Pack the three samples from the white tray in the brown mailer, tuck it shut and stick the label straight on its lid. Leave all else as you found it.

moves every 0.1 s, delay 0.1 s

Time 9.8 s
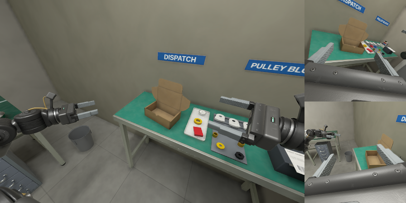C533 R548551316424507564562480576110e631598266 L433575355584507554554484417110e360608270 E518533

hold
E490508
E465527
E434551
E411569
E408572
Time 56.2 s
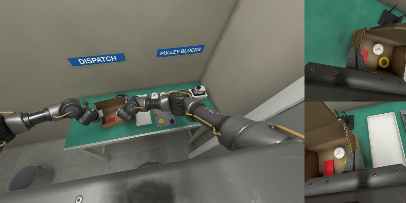C554 R452670357480573566596502527002e532601321 L408668342482583552594499535002e365586281 E491554

R502508496513497503500 L501510495513503505500
R502507497512496502500 L500509495511504505500
R502505498508497501500 L498506497507503504500
L499503499503502503500
L499502500
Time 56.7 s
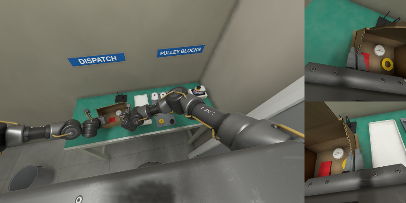C554 R454674356474558577595500532002e531598323 L408672340478571567595500531002e362588276 E491554

hold
hold
hold
L500501500500500500540
L500501500500500500540
L500500500500500500540
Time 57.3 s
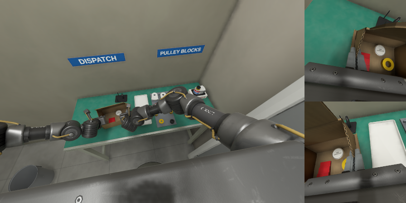C554 R454674356474558577595499532002e530598323 L408672340478571567595500531002e362588276 E491554

L500500500500500500535
R500500500501500500500
hold
hold
hold
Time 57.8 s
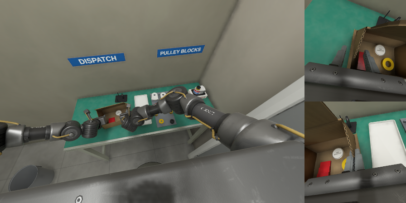C554 R454674356474558577595500532002e530598323 L407672340478571567595500531046e362588276 E491554

L501499499
L502492492500503500500
L502483485500507500500
L496472484501515499500e476472480
L489464489501522497500e467466463
L484462498502526497500
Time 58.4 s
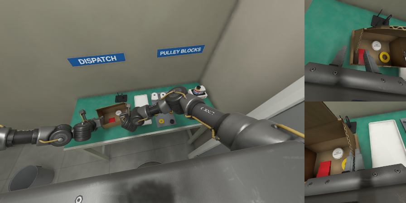C554 R454674356474558577595499532002e530598322 L407666335486571569598500520046e357582272 E491554

L483464504502528497500
L484468510501529498500
L486472513500528498500
L492477516500528498500
L499480519500528497500
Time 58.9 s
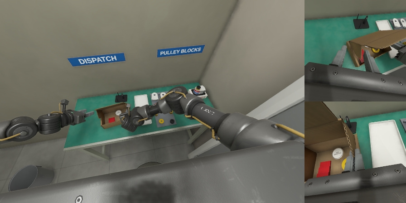C554 R454674356474558577595499532002e530598323 L399647339527569567594495467046e345564254 E491554

L509482521500528497500e505485520
L517484522500528497500
L523487522500528497500
L526490522500528497500
L527493519500527497500
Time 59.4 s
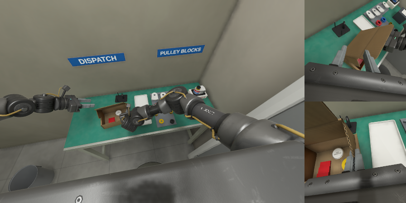C554 R454674356474558577595499532002e530598323 L406639349560566545566492426046e348557265 E491554

L527496515500527498500
L524503504499523498500
L520510492499517499500
L515521478500509499500
L510529472
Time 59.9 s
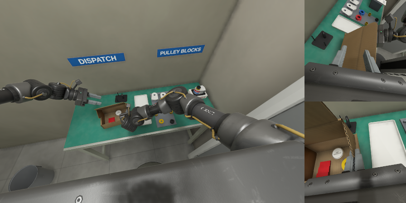C554 R454674356474558577595499532002e530598322 L418641352574564518532489406046e358557283 E491554

L505534479
L502537490
L501533501
L500525507
L500515506
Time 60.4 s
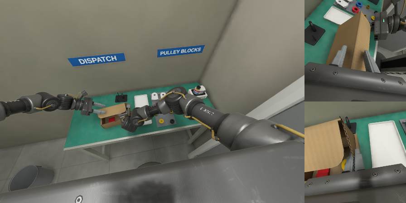C554 R454674356475556579595499532002e530598323 L420655346576563517531489405046e360567283 E491554

hold
hold
L500505499
hold
R500499499499500501522
hold
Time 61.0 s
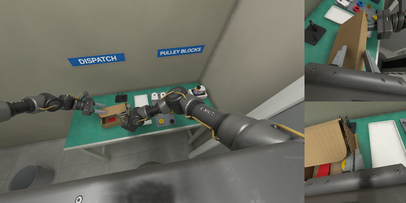C554 R454674356474557578595499532002e530598323 L420657347576563518531490405046e361569285 E491554

hold
R500500500
hold
hold
R504500495
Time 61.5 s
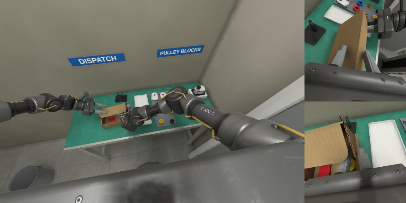C554 R453674356474557578595500532024e530598323 L420658347575563518530490405046e361569285 E491554

R510499485499499502500
R521499478497499506500 L499504499501499502500
R535500477494499511500 L500507497505499503500
R547502480492499514500 L501511493510499504500
R552503485492500516500 L502514491515499506500
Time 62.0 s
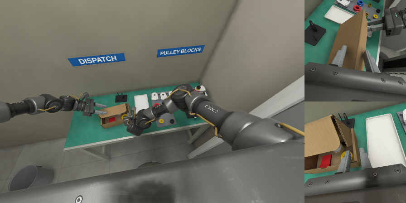C554 R462673348468558575594509533024e539596327 L420658347575564520531494405046e361569284 E491554

R547503492493501514500e515470517 L502514491515499506500
R537503496494502510500e525495507 L501512493512499505500
R529502498496503508500e541520497 L500510495509499504500
R528501499498503507500e543528491 L500509496508499504500
R531500500499504508500e540526489 L500510496509499504500
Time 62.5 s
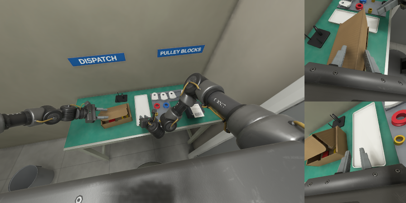C554 R482674343457558569590532529024e554590333 L422663343570563534530517406046e357573277 E491554

R540499498499507510500e542530484 L501513495513499505500
R548499497499511511500e546535477 L501516494515499505500
R548498497500514509500e541537471 L500515495514499505500
R543497496501516507500e539541462 L500512496511499504500
R539497495501517506500e547549445 L499510497506500503500
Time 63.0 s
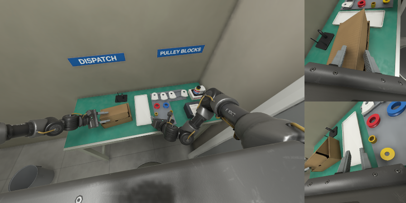C554 R502674341458554572587547516024e576605324 L423669340565559548529539413046e356579272 E491554

R536497496502517505500e549553428 L499506497498500500500
R537496497503518503500e540549421 L498503498492499497500
R538495498503519503500e526543419 L498502498488499496500
R540494497502521504500e514538417 L498502498485499496500
R544494497502524504500e502534415 L498502498483499495500
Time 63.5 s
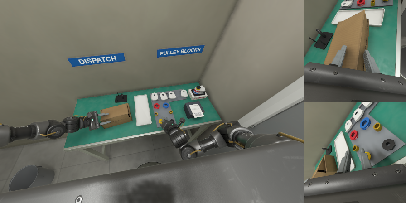C554 R523671339479550584582555488024e596629290 L422672339566559547529538412046e356581273 E491554

R549494497501527505500e491527419 L498504498481500495500
R552494496501528506500e482521427 L498504498480500494500
R555495497501528506500e478515439 L498507497480499494500
R557497498502529507500e476511451 L499512496480499495500
R558499499503528508500e477507461 L500513497483499496500
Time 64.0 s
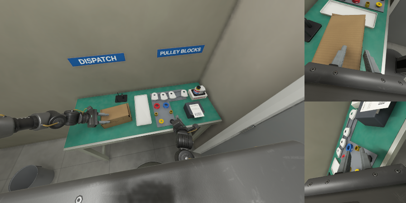C554 R545668337510549587566562458024e593641253 L422673338571563530531510405046e359578279 E491554

R559502499503527508500e478504467 L501513498486500496500
R560504500504527509500e479503472 L500512497491500498500
R559506501505525509500e478503478 L499513496494499500500
R549506502504521507500e481503485
R536505502503516505500e484503492
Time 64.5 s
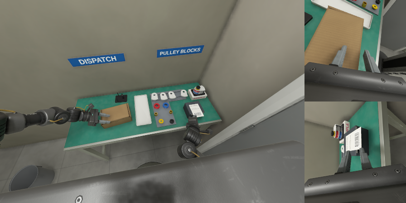C554 R578669337544549575525574437024e582643238 L422675338576562518530489405046e363581283 E491554

R520503502501509503500e489502496
hold
hold
R499501502500500500500
hold
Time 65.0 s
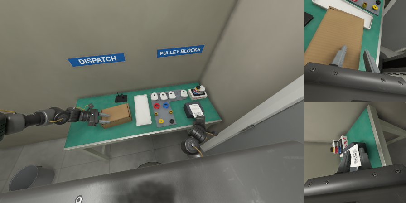C554 R589670337553549569512576437024e578644235 L422675338577562518531490405046e363581283 E491554

hold
R489497497500495498476e494499489 L498509496495500502460
R477493495500490496500e491498479 L498504496495499502460
R464494497500483493500e499496479 L497498497496498502460
R455497503500477491500e511495487 L496491498498497502463
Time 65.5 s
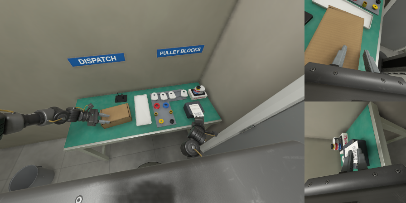C554 R585669336549548573518576438004e576644230 L422675337576563517531489406037e362580282 E491554

R450501507500474490500 L494487500500496502500
R450503510501473490500 L492489499501495502500
R448504511501473490500 L487495498503493502500
R444505512501474490500 L482501497504491502500
R441505512502474489500 L476505495504490503500
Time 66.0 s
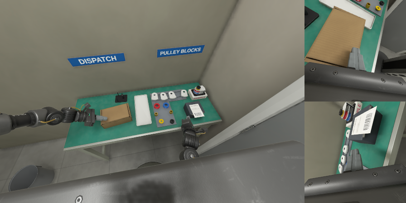C554 R563669339524542587551571452000e583642228 L420671336573565522537490408000e358576277 E491554

R440505512503474489500 L472508494505489503500
R441505512503475489500 L473510494506488503500
R441506512504475489500 L474512494506488503500e492507479
R440506512504475489500e503502534 L476515494506488502500e495510482
R441507511504475489500e504501540 L478519494506487502500
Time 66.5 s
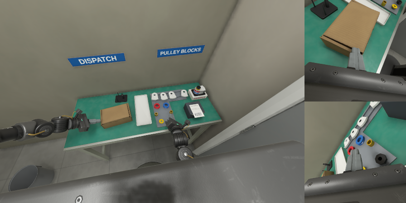C554 R530671345488536593581557489000e585643239 L406675334562565543557501418000e352578266 E491554

R441508511505475489500e501500542 L483520495506488502500
R442508511505475490500 L489518497506490502500
R443508510506475490500 L496517499504492502500
R444509510506474490500 L502515500503494501500
R447510509507474490500 L506511502502496501500
